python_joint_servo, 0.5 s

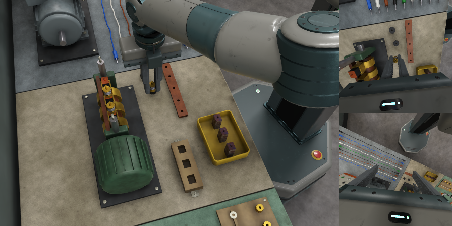R joints 125 64 -80 138 -48 104 -99, 322 -301 399, 0 0 -100, 0 100 0, 128. L joints 95 5 -110 90 -85 70 -22, 572 -70 82, 0 0 -100, -96 28 0, 16. Torso joints 728. Camera 809 380 763, -29 -45 -85, -85 52 2
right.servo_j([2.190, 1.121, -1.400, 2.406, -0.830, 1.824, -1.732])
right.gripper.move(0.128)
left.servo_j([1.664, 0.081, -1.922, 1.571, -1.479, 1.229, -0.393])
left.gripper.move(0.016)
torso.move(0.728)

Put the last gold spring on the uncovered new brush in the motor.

right.servo_j([2.188, 1.121, -1.401, 2.406, -0.832, 1.823, -1.732])
left.servo_j([1.778, 0.025, -1.825, 1.323, -1.310, 1.388, -0.603])
left.gripper.move(0.000)
